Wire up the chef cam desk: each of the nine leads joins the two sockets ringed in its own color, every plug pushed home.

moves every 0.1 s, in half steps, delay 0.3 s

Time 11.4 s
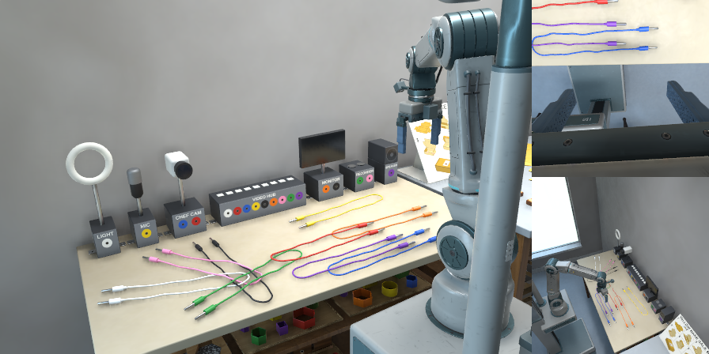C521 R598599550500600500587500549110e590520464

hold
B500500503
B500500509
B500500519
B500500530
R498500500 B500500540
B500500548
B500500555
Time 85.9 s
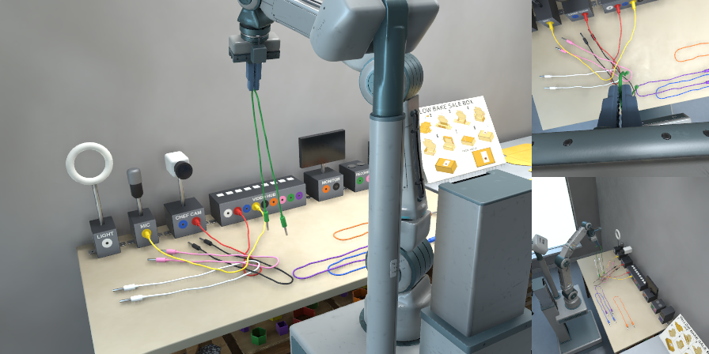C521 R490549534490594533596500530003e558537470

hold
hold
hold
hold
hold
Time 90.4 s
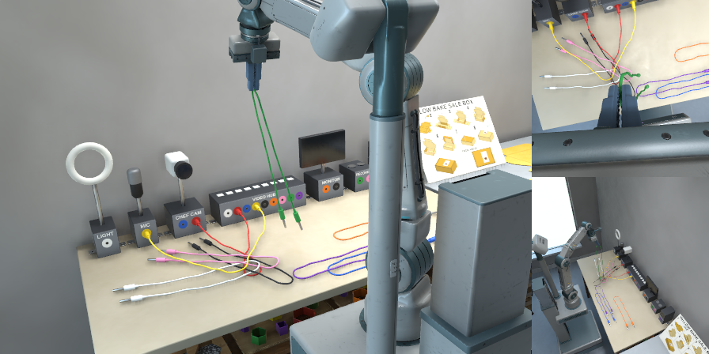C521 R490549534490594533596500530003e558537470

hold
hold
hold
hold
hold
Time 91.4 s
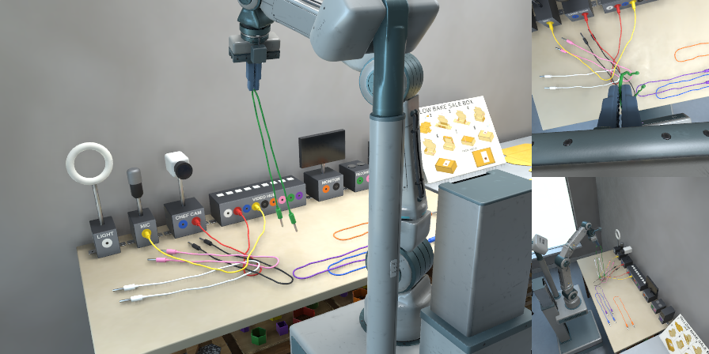C521 R490549534490594533596500530003e558537470

hold
hold
hold
hold
hold
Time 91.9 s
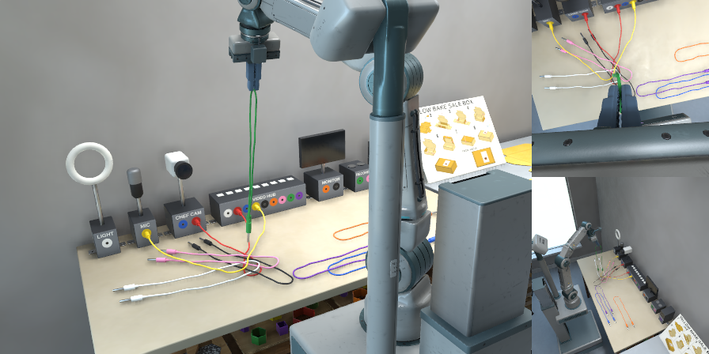C521 R490549534490594533596500530003e558537470

hold
hold
hold
hold
hold
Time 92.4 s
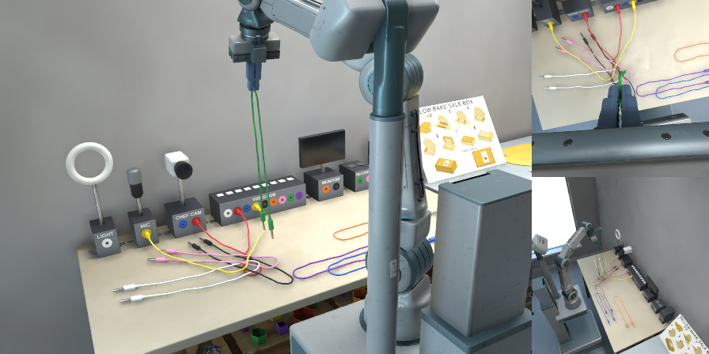C521 R490549534490594533596500530003e558537470

hold
hold
hold
hold
hold
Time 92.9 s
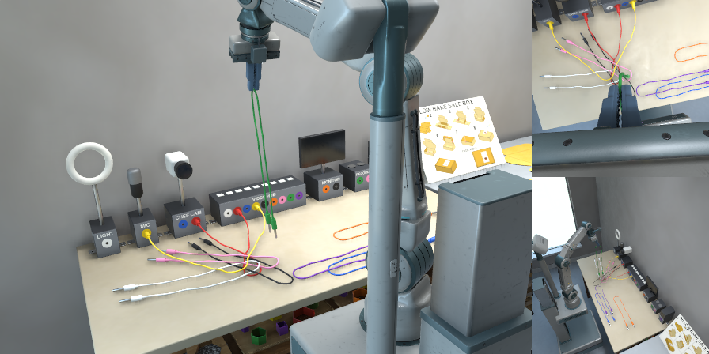C521 R490549534490594533596500530003e558537470

hold
hold
hold
hold
hold
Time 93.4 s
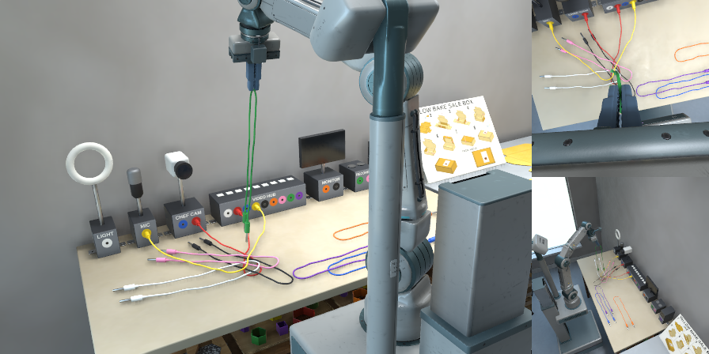C521 R490549534490594533596500530003e558537470

hold
hold
hold
hold
hold
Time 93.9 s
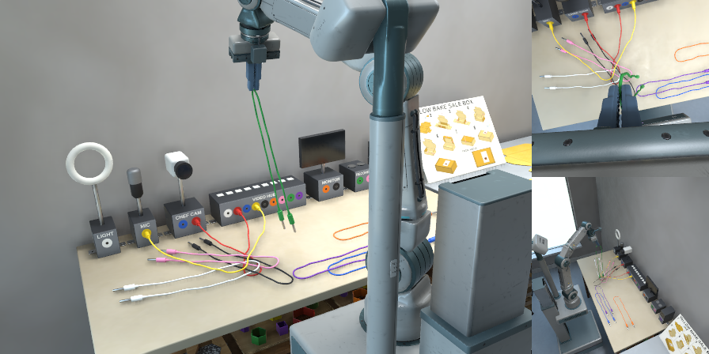C521 R490549534490594533596500530003e558537470

hold
hold
hold
hold
hold
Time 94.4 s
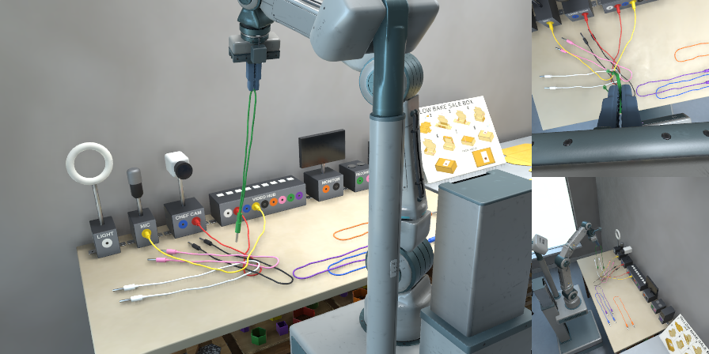C521 R490549534490594533596500530003e558537470

hold
hold
hold
hold
hold
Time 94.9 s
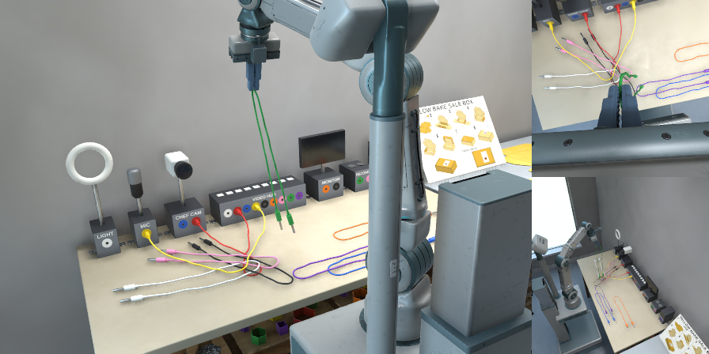C521 R490549534490594533596500530003e558537470

hold
hold
hold
hold
hold
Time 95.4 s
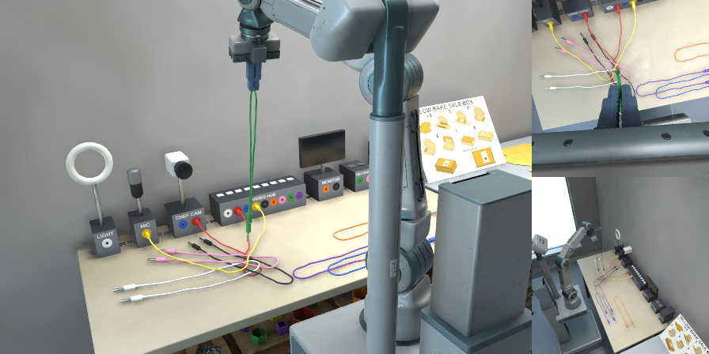C521 R490549534490594533596500530003e558537470

hold
hold
hold
hold
hold
